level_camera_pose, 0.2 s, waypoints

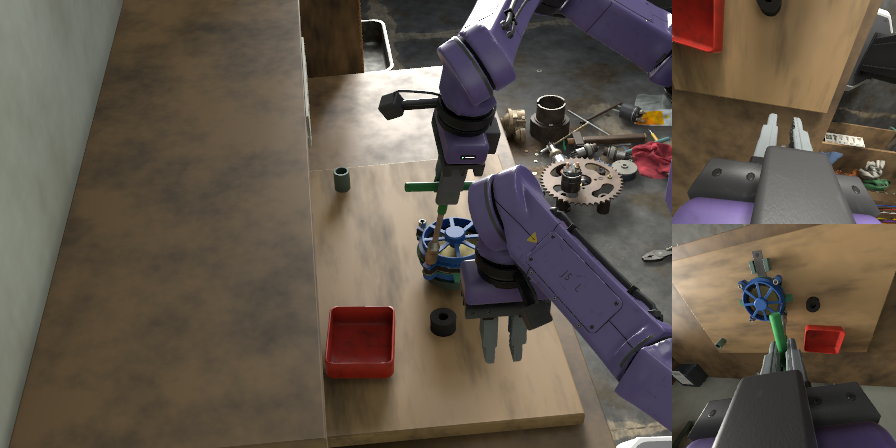R 87 759 1019, -15 97 18, 8 19 -98, 11. L 136 850 823, 0 100 0, 100 0 4, 21. Base. Camera 982, -5 62 78, 100 7 0
R522690505485597518508519402011 L534713456500600500600500504021 B500500500

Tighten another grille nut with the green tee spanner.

R520690507487598517508518402000
